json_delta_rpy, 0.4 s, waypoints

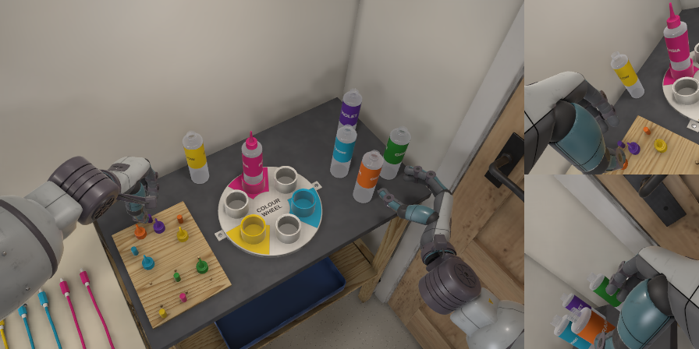R 630 -176 937, 87 45 -20, 45 -89 -1, 62, tips 22 16 153, 34 99 154, 9 99 155. L 667 377 967, -1 -2 -100, -98 20 1, 35, tips 21 -30 153, 33 -86 155, 9 -86 154. Base. Camera 129 215 1757, 58 -10 -81, -18 -98 -1

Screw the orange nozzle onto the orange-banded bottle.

{"right": {"position": {"x": 0.0, "y": 0.0, "z": -1.3}, "rotation": {"roll": 0.0, "pitch": 0.1, "yaw": 0.0}, "grip": 0.53, "thumb": {"thumb_x": 0.4, "thumb_y": -0.3, "thumb_z": 0.5}, "index": {"index_x": 0.0, "index_y": 0.6, "index_z": 0.0}, "middle": {"middle_x": 0.0, "middle_y": -0.1, "middle_z": 0.0}}, "left": {"position": {"x": 2.8, "y": 33.9, "z": -44.0}, "rotation": {"roll": 0.9, "pitch": 0.2, "yaw": 30.1}, "thumb": {"thumb_x": 0.4, "thumb_y": 0.5, "thumb_z": 0.2}, "index": {"index_x": 0.5, "index_y": -0.5, "index_z": 0.2}, "middle": {"middle_x": -0.3, "middle_y": 0.4, "middle_z": 0.1}}}
